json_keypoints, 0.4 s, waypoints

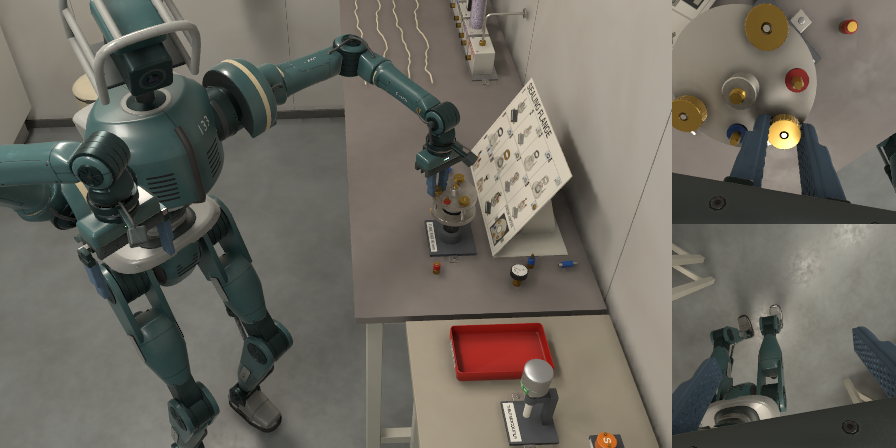R 388 -278 543, 0 0 -100, 0 -100 0, 110. L 376 526 178, 0 0 -100, -20 -98 0, 24. Base. Camera 1142 -597 1337, -51 51 -69, 73 69 -3
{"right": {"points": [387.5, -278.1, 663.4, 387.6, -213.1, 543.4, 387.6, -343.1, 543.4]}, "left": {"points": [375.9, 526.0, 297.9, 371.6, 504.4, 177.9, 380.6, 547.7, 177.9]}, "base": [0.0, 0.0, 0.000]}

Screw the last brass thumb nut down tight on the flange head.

{"right": {"points": [387.9, -278.3, 663.3, 387.9, -213.2, 543.3, 387.9, -343.2, 543.3]}, "left": {"points": [376.8, 524.6, 296.9, 367.8, 521.0, 176.9, 385.9, 529.6, 176.9]}, "base": [0.2, -0.1, 0.000]}
